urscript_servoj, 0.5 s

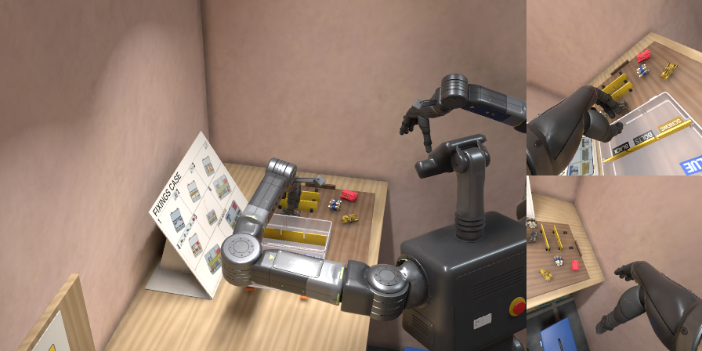R joints 136 46 -84 106 -91 94 -121, 501 -180 276, 0 0 -100, 100 0 0, 96, tips 15 -12 123, 21 106 124, 4 106 125, -13 107 122, -28 104 102. L joints 107 51 -83 100 87 -61 12, 584 176 100, 4 -2 -100, -79 62 -5, 14, tips 15 -32 124, 24 -61 125, 7 -61 125, -10 -40 66, -21 -40 59. Torso joints 150. Camera -765 920 1221, 75 -36 -55, -44 -90 -1
servoj([2.3697, 0.8042, -1.4596, 1.8426, -1.5947, 1.6459, -2.1063]) # right
rq_move(0) # right
set_thumb([0.015, -0.012, 0.123]) # right
set_index([0.021, 0.106, 0.124]) # right
set_middle([0.004, 0.106, 0.125]) # right
set_ring([-0.013, 0.107, 0.122]) # right
set_little([-0.028, 0.104, 0.102]) # right
servoj([1.8716, 0.8988, -1.4520, 1.7392, 1.5117, -1.0628, 0.2073]) # left
rq_move(219) # left
set_thumb([0.015, -0.032, 0.124]) # left
set_index([0.024, -0.061, 0.125]) # left
set_middle([0.007, -0.061, 0.125]) # left
set_ring([-0.010, -0.040, 0.066]) # left
set_little([-0.021, -0.040, 0.059]) # left
set_torso([0.150])

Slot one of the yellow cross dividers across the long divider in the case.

servoj([2.3714, 0.8055, -1.4584, 1.8457, -1.5931, 1.6474, -2.1042]) # right
servoj([1.8524, 0.5613, -1.4674, 1.2385, 1.5663, -1.0678, 0.0147]) # left
set_thumb([0.015, -0.033, 0.124]) # left
set_ring([-0.010, -0.040, 0.065]) # left
set_little([-0.021, -0.039, 0.059]) # left
